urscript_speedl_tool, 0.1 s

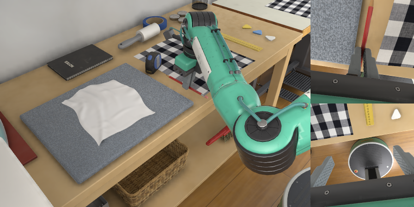R 369 312 1002, 0 100 0, 73 0 69, 110. L 81 538 741, -11 99 12, 72 0 69, 6. Camera 590, -2 64 77, 100 4 0

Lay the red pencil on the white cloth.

speedl(in_tool([0.000, 0.000, 0.000, 0.00, 0.00, 0.00]), a=5) # right
rq_move(0) # right
speedl(in_tool([0.123, -0.192, 0.006, -0.01, 0.03, 0.07]), a=5) # left
rq_move(255) # left
